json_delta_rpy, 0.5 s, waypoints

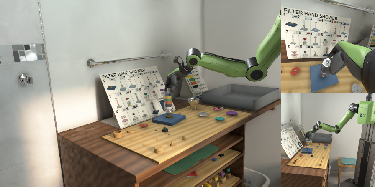R 582 -397 160, 35 14 -93, 38 -93 0, 23, tips 15 21 124, 14 72 125, 6 45 63, -10 44 55. Base. Camera 610 853 427, 9 -97 -21, -100 -8 -6

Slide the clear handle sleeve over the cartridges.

{"arm": {"position": {"x": -0.2, "y": -0.1, "z": 0.4}, "rotation": {"roll": 0.1, "pitch": 0.0, "yaw": 0.0}, "grip": 0.28, "thumb": {"thumb_x": -0.1, "thumb_y": -3.7, "thumb_z": 0.1}, "index": {"index_x": -0.1, "index_y": 3.7, "index_z": 0.2}, "middle": {"middle_x": 0.0, "middle_y": -0.8, "middle_z": 0.5}, "ring": {"ring_x": 0.0, "ring_y": -0.8, "ring_z": 0.3}}, "base": {"forward": 0.0, "left": 0.0, "turn_left": -0.1}}
